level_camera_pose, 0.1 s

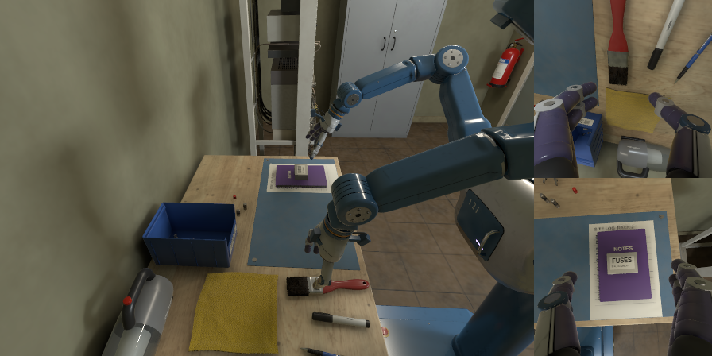R 160 529 955, -50 87 5, 8 -1 100, 126, tips 0 -75 145, 12 74 146, -12 74 147. L 96 544 405, -20 97 14, -1 14 -99, 72, tips 0 45 146, 12 -44 147, -12 -44 146. Camera 683, -2 58 81, 100 3 0
R540632489450587505508499600126t500500500i500500500m500500500 L524636351480597514499514401072t500500500i500500500m500500500

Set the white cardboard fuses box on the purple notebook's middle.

done
